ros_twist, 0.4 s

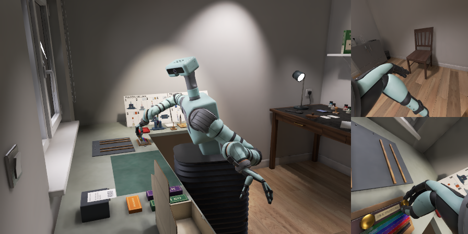R 423 -444 42, 0 0 -100, 68 -73 0, 9, tips 13 28 104, 21 52 105, 4 48 104. L -48 628 116, 23 52 -82, 91 -42 -2, 81, tips 13 10 103, 18 -89 104, 3 -90 105. Base. Camera 316 1463 649, -9 -97 -24, -100 9 -2

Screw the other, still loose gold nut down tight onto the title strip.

right_twist: {linear: {x: -0.001, y: -0.002, z: -0.001}, angular: {x: 0.01, y: 0.00, z: 0.88}}
right_gripper: {position: 0.014}
right_thumb: {thumb_x: -0.003, thumb_y: -0.020, thumb_z: 0.006}
right_index: {index_x: 0.006, index_y: 0.020, index_z: 0.005}
right_middle: {middle_x: 0.000, middle_y: 0.015, middle_z: 0.004}
left_twist: {linear: {x: 0.001, y: 0.000, z: 0.000}, angular: {x: 0.00, y: 0.00, z: 0.00}}
left_gripper: {position: 0.081}
left_thumb: {thumb_x: 0.000, thumb_y: 0.000, thumb_z: 0.000}
left_index: {index_x: 0.000, index_y: 0.000, index_z: 0.000}
left_middle: {middle_x: 0.000, middle_y: 0.000, middle_z: 0.000}
cmd_vel: {linear: {x: 0.000, y: 0.000}, angular: {z: 0.000}}
